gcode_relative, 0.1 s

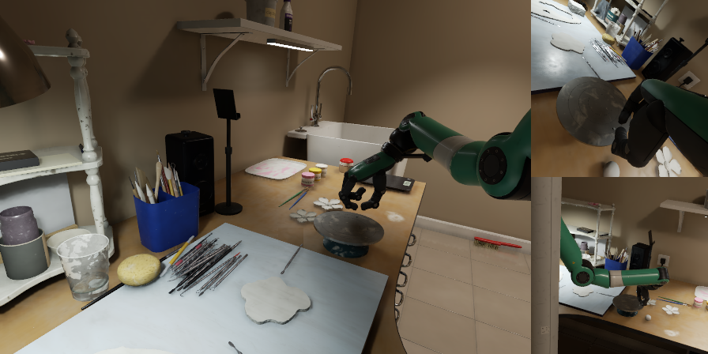R 65 -564 80, 5 -1 -100, 98 -19 5, 0, tips 24 43 133, 27 73 135, 9 54 93. Camera 532 145 439, -25 -91 -32, -97 25 4

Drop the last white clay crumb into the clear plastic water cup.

G91 G1 X0.8 Y1.1 Z-4.3 A-0.1 B0.0 C1.5 S0.0
